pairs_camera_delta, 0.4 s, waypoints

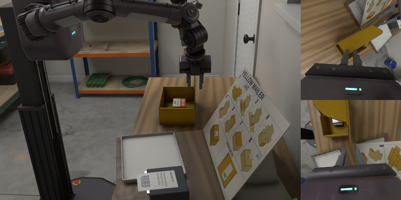R 167 -55 1246, 8 76 64, 99 0 -13, 32. L 153 -249 1453, 13 99 0, -63 9 -77, 13. Base. Camera 728, -5 -90 -44

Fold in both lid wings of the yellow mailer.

R: position x=+4 y=-9 z=+12 rotation rx=+0.2 ry=+0.0 rz=+0.1 | L: position x=+30 y=-3 z=+60 rotation rx=+8.7 ry=+27.3 rz=+4.4 grip=+10 | base forward=+0 left=+0 turn_left=+0.0
